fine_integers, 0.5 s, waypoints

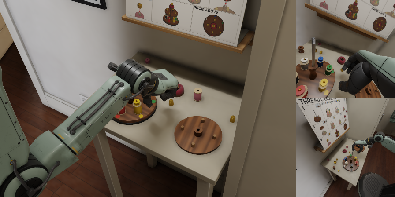R 502 91 97, 2 22 -98, 100 1 2, 38, tips 19 28 149, 31 85 150, 8 85 150, -13 49 80. Camera 41 -454 800, 44 56 -70, 73 -67 -8
50184,9112,9664,-21031,-21245,-2600,3844,1932,2753,14880,3092,8508,15023,800,8504,14976,-1347,4876,7976

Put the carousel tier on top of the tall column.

53868,-6106,6004,-22245,-22224,-117,3825,1941,2811,14878,3090,8516,15021,799,8513,14972,-1349,4870,7917
